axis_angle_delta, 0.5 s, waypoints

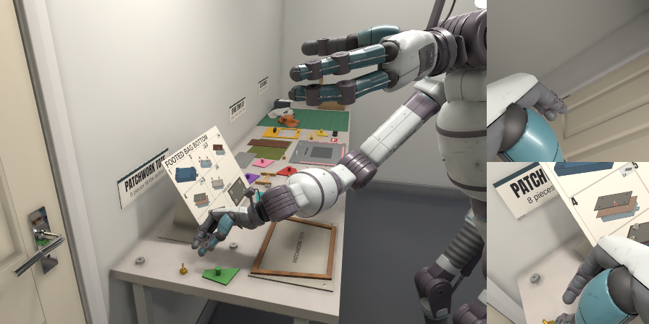R 972 -17 60, 74 32 -60, 33 -94 -10, 6, tips 21 39 153, 24 77 155, 9 54 93. L 838 365 588, 89 -45 -9, -43 -88 19, 119, tips 21 14 152, 30 -130 154, 6 -130 154. Base. Camera 1029 821 636, -20 -91 -36, -98 22 -1

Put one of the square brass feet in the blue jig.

right position: 4.5 2.3 -3.1; rotation: -0.51 0.50 -0.69 0.1; gripper: 0.6; thumb: 0.0 0.0 -0.1; index: 0.0 0.0 0.0; middle: 0.0 0.0 0.0
left position: 0.1 0.1 -0.1; thumb: 0.0 0.0 0.0; index: 0.0 0.0 0.0; middle: 0.0 0.0 0.0
base: 0.0 0.0 0.0
